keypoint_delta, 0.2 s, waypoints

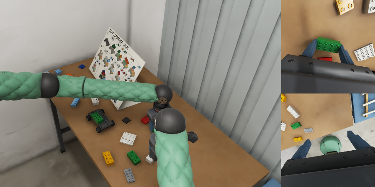R 107 738 498, 0 100 0, 46 0 -89, 110. L 135 953 874, 0 100 0, -90 0 -44, 63. Base. Camera 993, 3 65 76, 100 -5 0

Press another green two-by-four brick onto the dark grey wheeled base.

R499499500500501500500501500 L451482513520500486479501512 B500500500
